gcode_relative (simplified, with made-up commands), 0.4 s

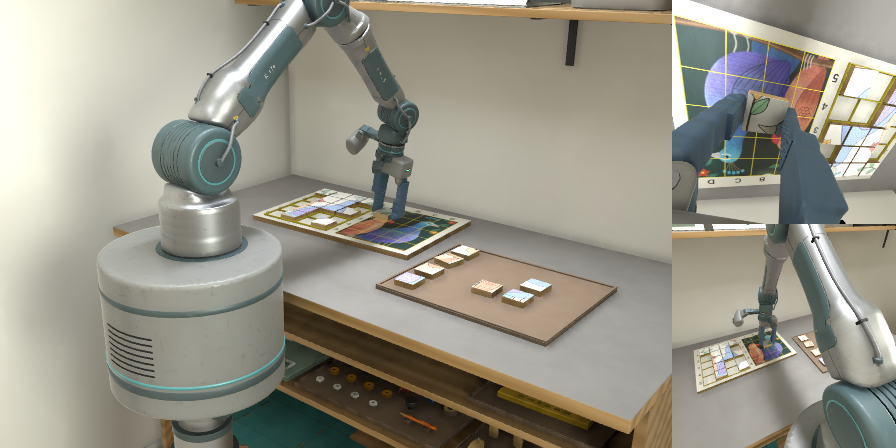R 607 -48 74, 2 20 -98, 14 97 20, 46. Base. Camera -933 -968 652, 78 53 -33, 56 -83 0

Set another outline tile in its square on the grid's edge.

G91 G1 X67.3 Y92.5 Z-9.9 A0.1 B0.0 C2.7 S39.9
